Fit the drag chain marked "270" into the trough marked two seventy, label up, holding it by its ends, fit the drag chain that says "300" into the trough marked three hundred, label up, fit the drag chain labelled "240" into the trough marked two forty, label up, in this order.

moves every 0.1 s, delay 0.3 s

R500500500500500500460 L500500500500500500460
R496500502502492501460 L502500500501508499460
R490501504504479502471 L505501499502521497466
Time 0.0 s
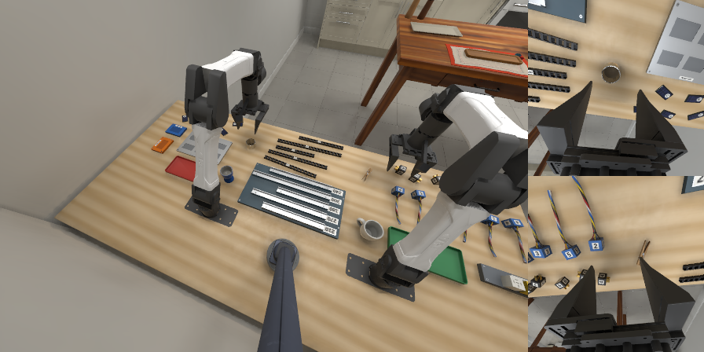C558 R619626334499600497407500537075 L481628389500600498407500537075

R479502508506470502500 L510502498503531495500
R467504514506467502500 L516503496503534495500
R457505519506467502500 L521504495503534495500
R451507521506468502500 L524506493503533495500
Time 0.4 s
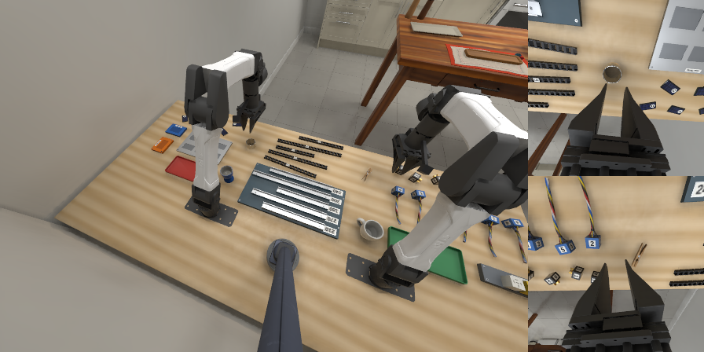C558 R615626336497600501401497514030 L483628389503600500418502558030

R449509520506470502500 L524508492503530494500
R449511519506471502500 L523510491503529495500
R451514520505471502500 L522511491503529495500
R452517521504471502500 L523512490503530495500
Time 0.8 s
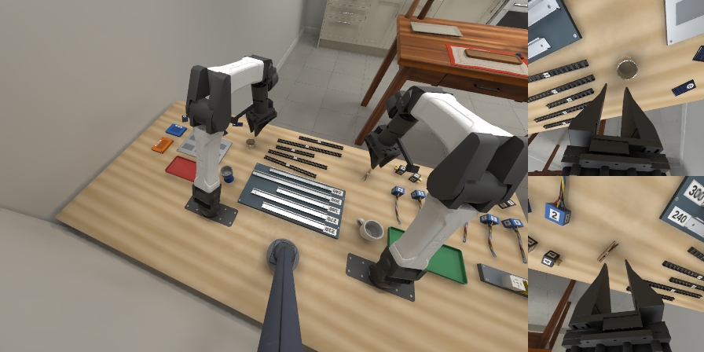C558 R600629343493600507403495476030 L491630387509600501447504585030

R454520521504471502500 L522515490503530495500
R457522520505471503500 L520518491503530495500
R464522516505471503500 L516520494503529495500
R472521513505472502500 L512520496503527495500
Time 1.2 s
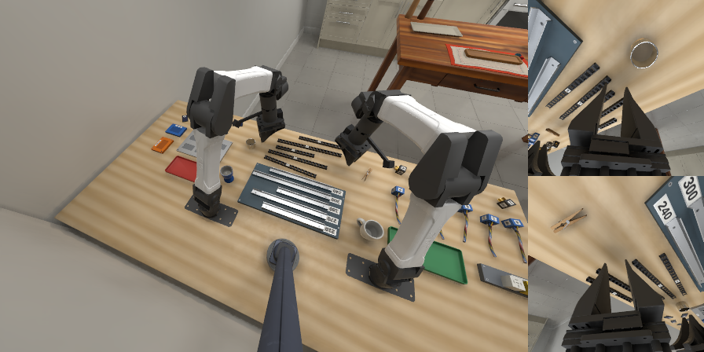C558 R580634351487599510420495440030 L500635383516599499485503599030

R482519508504477501500 L509518498503523496500
R490519504503482501500 L505515499502519497500
R495515501502488501500 L503510499501513498500
R498509499
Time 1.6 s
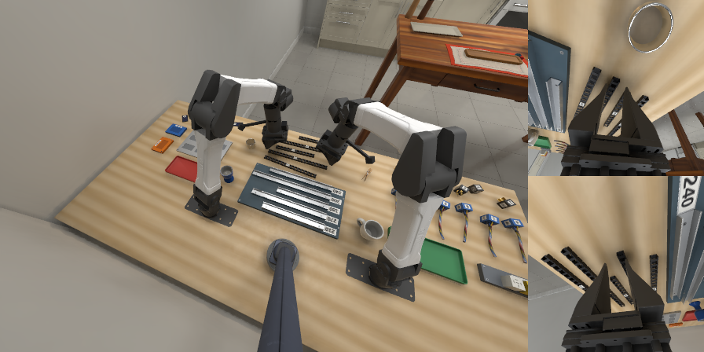C558 R568642358480597511448499415030 L506643381521598496523499597030

hold
R499502499499499500500
hold
hold
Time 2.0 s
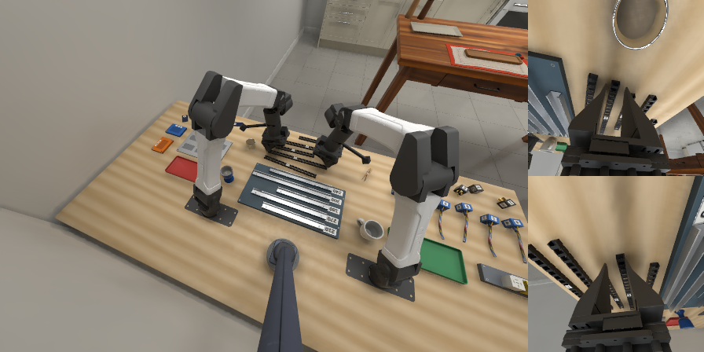C558 R566646358477597511460501408030 L507646381522597494536497593030

R497503499500499501500 L503503498500501499500
R495505498500499502500 L506505497
R494508497499499502500 L506507497500501499500
R495508497499500502500 L505507497
R497507499500500502500 L503507498500500499500
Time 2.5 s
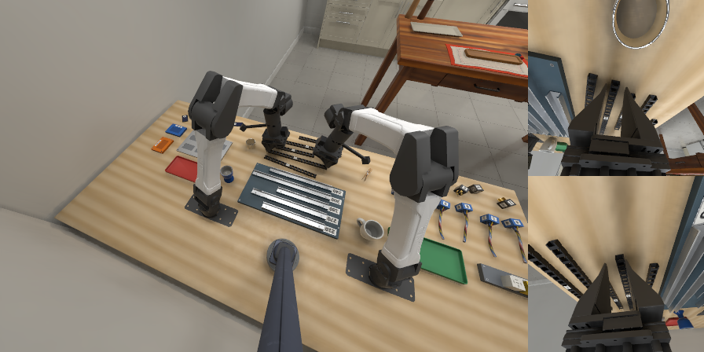C558 R566647358477597510460500408030 L507647381523597494537497593030

R499506499 L502506498
R498504498 L501505498
R498502499
hold
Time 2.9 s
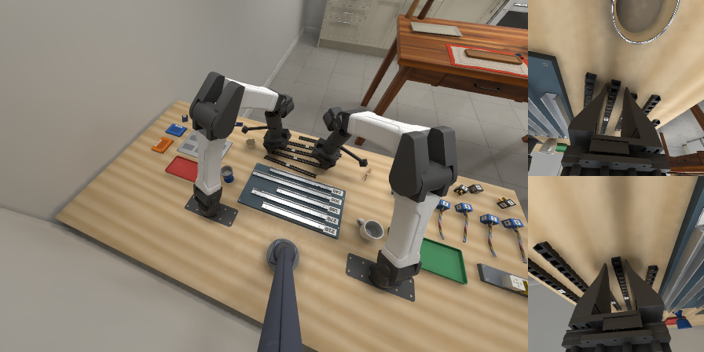C558 R565649358474596510460499408030 L509649380524597495537495593030

R500500500500500500470 L500503498499500500470
hold
hold
hold
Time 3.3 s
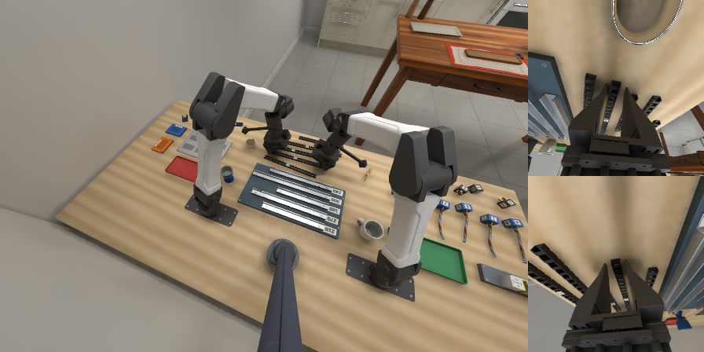C558 R564650357474596510461499408030 L509649380524597495537495593028

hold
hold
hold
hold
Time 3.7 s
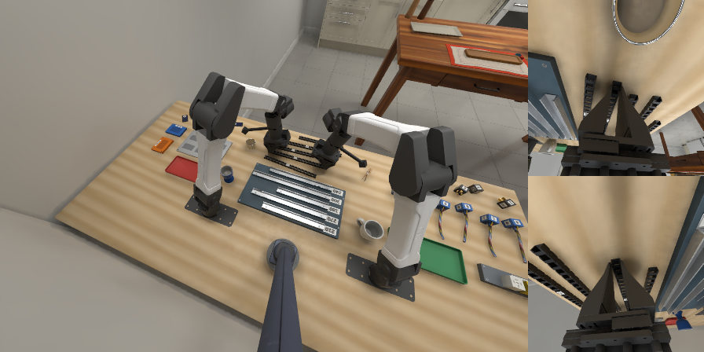C558 R564650357474596510461499408014 L509649380524597495537495593014

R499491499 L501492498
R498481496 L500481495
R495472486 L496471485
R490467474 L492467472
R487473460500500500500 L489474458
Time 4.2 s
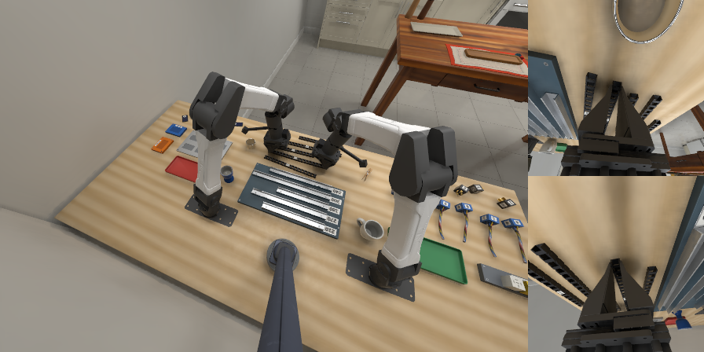C558 R564648357474596509461498408014 L509648380524597495537496593014

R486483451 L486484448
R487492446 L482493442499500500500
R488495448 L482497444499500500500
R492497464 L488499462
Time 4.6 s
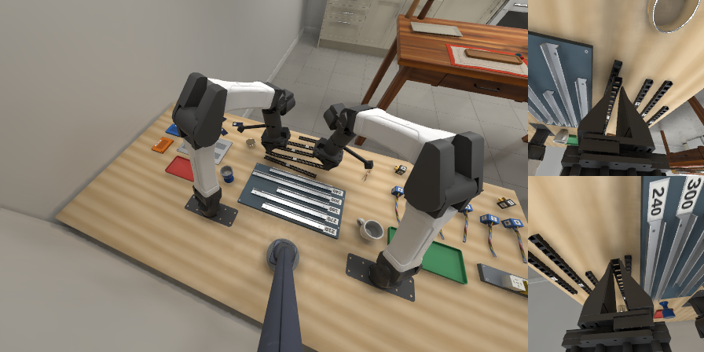C558 R560638345474596509461498408014 L506637368524597495537496593008

R496498484
hold
R500500500500500500500 L500500500500500500500
hold
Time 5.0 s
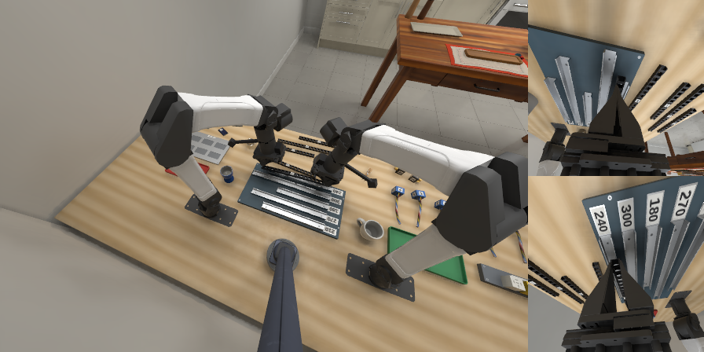C558 R556636328475596508461497408014 L500635349524597493537498593000

hold
hold
hold
L500500501500500500530
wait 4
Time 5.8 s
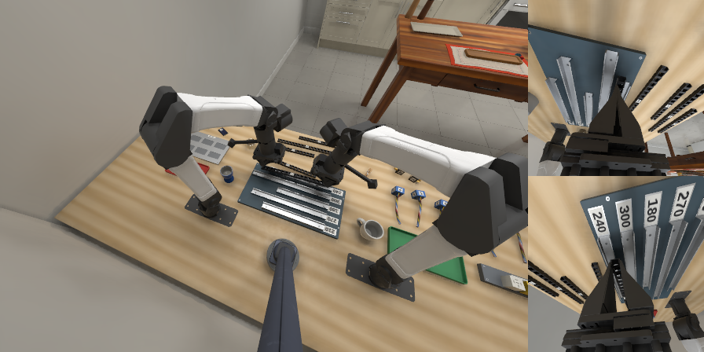C558 R556637328475596508461497408014 L500636349524597492537498593004

L502502502500500497500
L504505504499500493500
L504509505498500491500
L503510504498500493500
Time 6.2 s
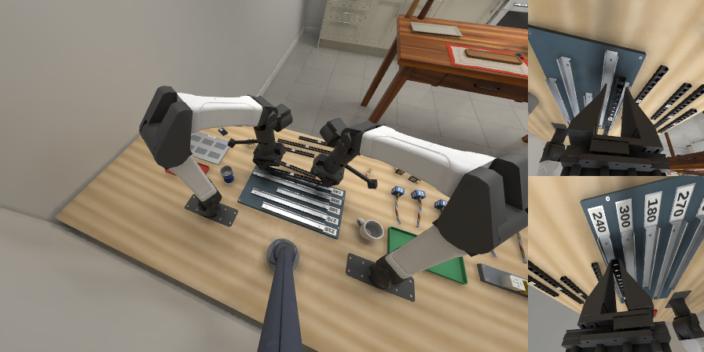C558 R556636328475596508461497408014 L500636349525597492537498593030

L502509502499500495500
L502506500
L500504500500500498500
hold
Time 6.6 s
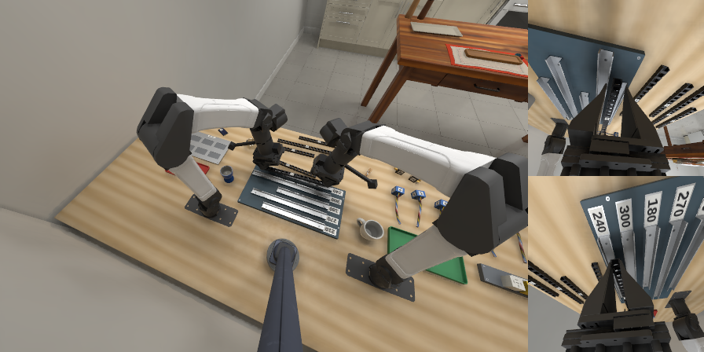C558 R556636328475596508461497408014 L501639351533594490537496593030

L500501500
L501501499500501500470
L500500500
hold
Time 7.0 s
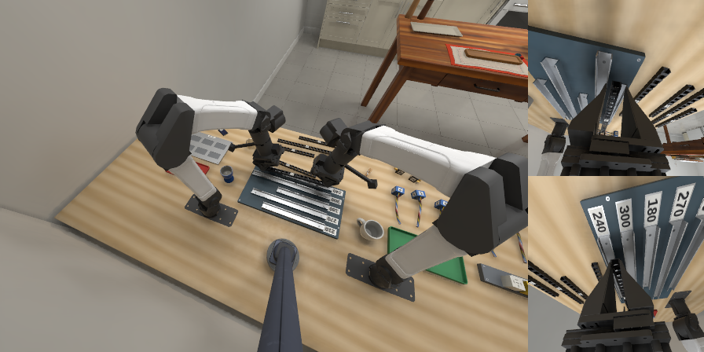C558 R556636328475596508461497408014 L501640351535593490537496593030

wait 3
R498497494 L498495493500500501500
R495494486 L495491484
R491495472 L491491472500500503500
R488498462 L489495462501500504500
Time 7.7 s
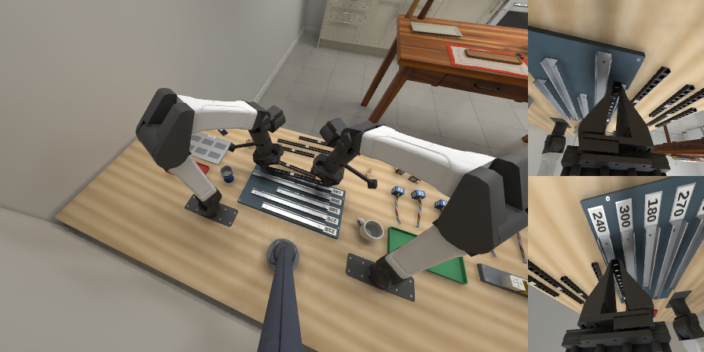C558 R556636328475596508461497408014 L501640351535593490537496593014

R488502458500500501500 L488498457501500505500
R489504461 L489499460501499505500
R491506467 L491501466501500504500
R493507473 L492504472500500503500
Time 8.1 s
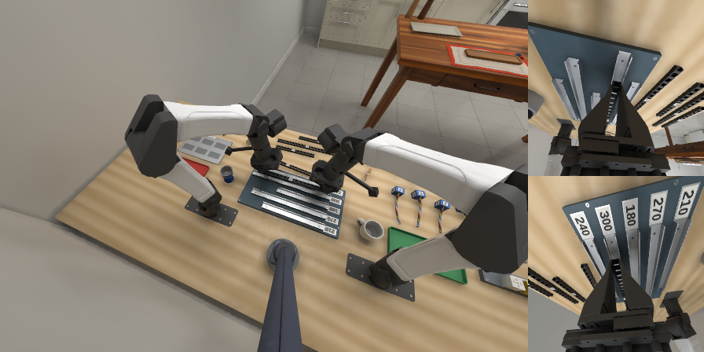C558 R553635318475596508460497408014 L499637341532594491538496593014

R495508482 L493507481500500503500
R498509490501500500500 L496507489
R500506496 L497506495
hold
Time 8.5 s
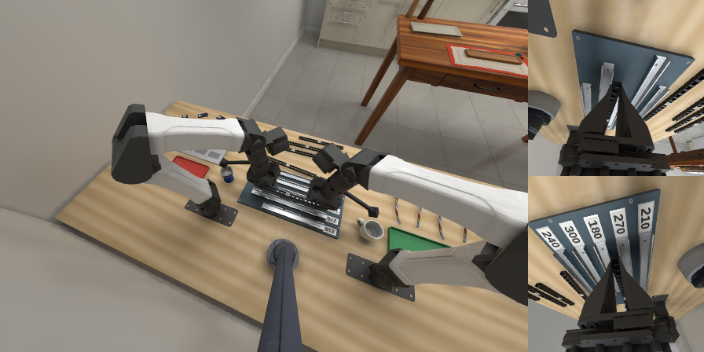C558 R549637304474596507460496408014 L495637327527596492538497593014

R501500500
R501500500
R501501500
R500505500500500497500 L499505498500499502500
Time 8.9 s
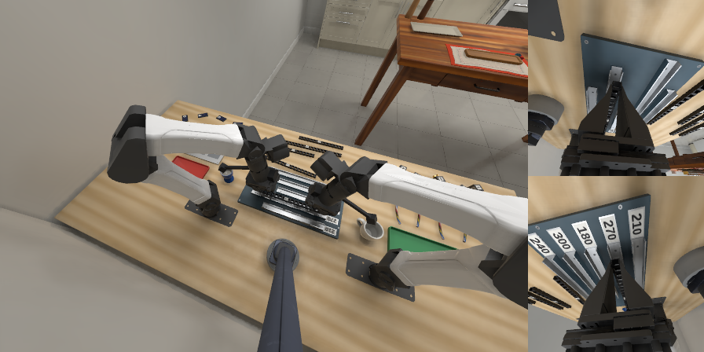C558 R548640302473596508460496408014 L495639325526596492538497592014

R499509500499500496500 L500509497501499504500
R499511501499500496500 L500511498501499504500
R498509502 L500510499500499503500
R498507502500500499500 L500508499
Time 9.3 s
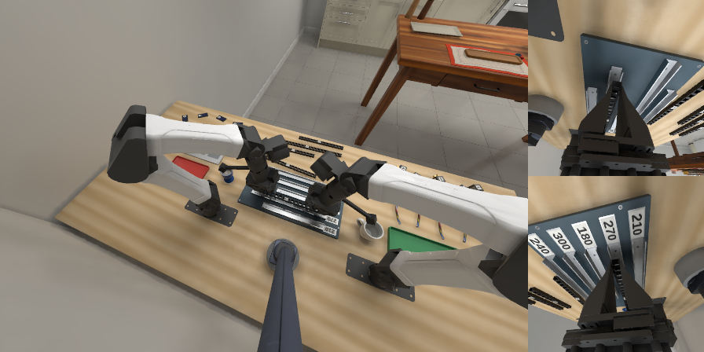C558 R548640302474596507460496408014 L495640325525596493538497592014

R498506502500500499500 L500506499500500501500
L500504499
hold
hold
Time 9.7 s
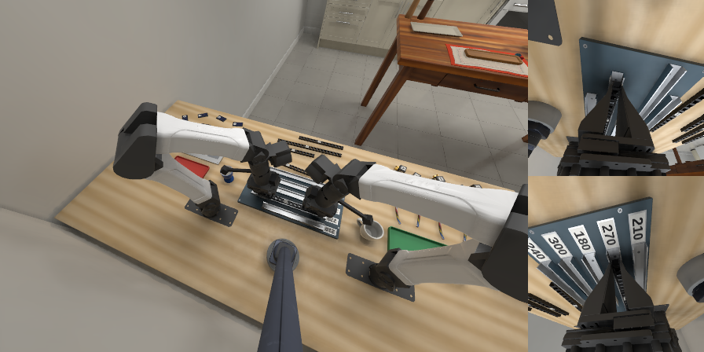C558 R548644301478597505460496409014 L495643324521598493538498592014

hold
R499502501501500500516 L500503499500500500516
hold
hold
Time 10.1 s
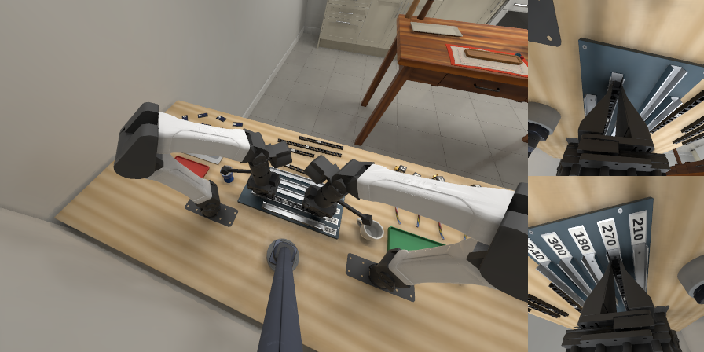C558 R548644301478597505460496409014 L495644324521598494538498592014

R500502499
hold
hold
R501497501 L500498501
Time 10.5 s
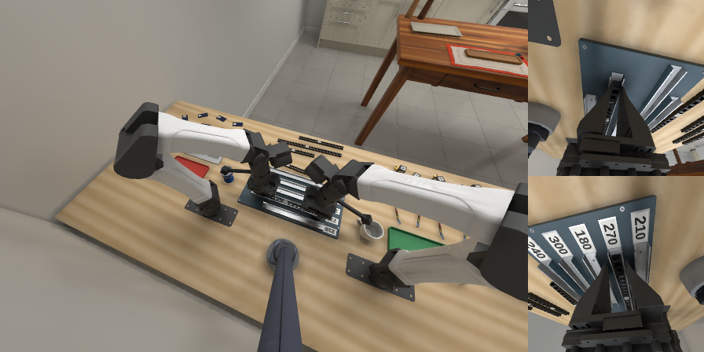C558 R548644302478597507460497409030 L495644324521598494538497592027

R503488504 L501488505
R508481515 L507480516
R515479530501499500500 L514479531500499500500
R521482543 L518485543500498500500
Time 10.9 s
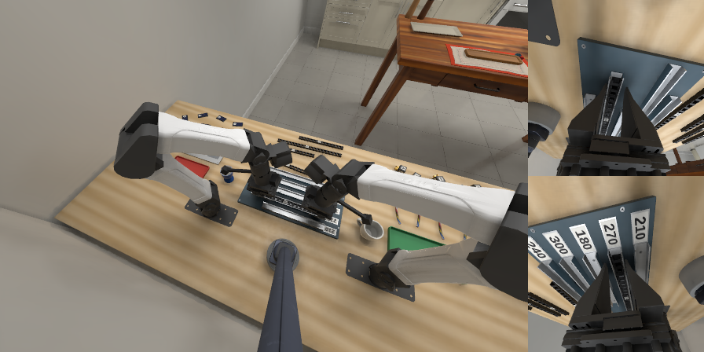C558 R548644302478597506460497408030 L495643325521598494538498592030

R524488548 L518490548
R526492551500499500500 L517493550500499500500
R527493550 L515495550
R526494550501499500500 L514497549500499500500
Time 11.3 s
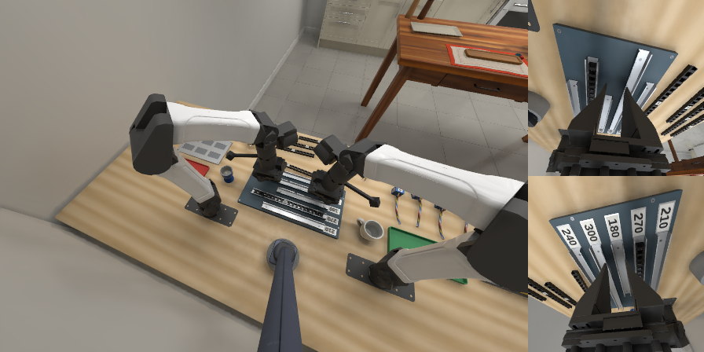C558 R555636315479597507461498408030 L500636338521598494537497593030

R524495551 L515499549500498500500
R525497553 L518499549
R527500553500499500500 L518499548500499501500
R528502552 L517500549500499501500
